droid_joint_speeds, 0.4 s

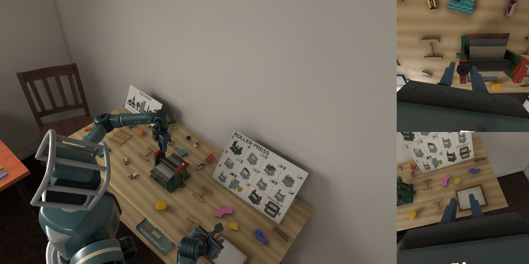R joints 90 81 -67 128 -97 69 30, 452 -274 271, 65 25 -72, 36 -93 -1, 30. L joints 78 59 -64 98 -94 106 46, 466 330 163, 0 -1 -100, 16 -99 1, 36. Torso joints 361. Base. Camera 125 -671 1298, 35 63 -69, 90 -44 5

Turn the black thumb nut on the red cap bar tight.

[0.00, 0.00, 0.00, 0.00, 0.00, 0.00, 0.00, 0.73, 0.00, 0.02, 0.00, 0.01, 0.01, -0.03, 2.05, 0.67, -0.001, 0.000, 0.000, 0.000]
